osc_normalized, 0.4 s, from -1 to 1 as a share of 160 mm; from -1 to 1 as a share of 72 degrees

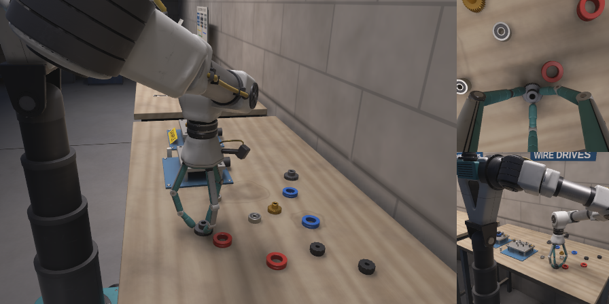R 361 -212 842, 0 0 -100, -66 -75 0, 30, tips 0 -22 200, 18 10 200, -18 10 200. Base. Camera 308 -872 1281, 15 91 -38, 99 -15 2

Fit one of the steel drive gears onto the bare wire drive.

[0.016, 0.000, -0.001, 0.000, 0.000, 0.000, 0.67, 0.000, 0.000, 0.000, 0.000, 0.000, 0.000, 0.000, 0.000, 0.000, 0.000, 0.000, 0.000]
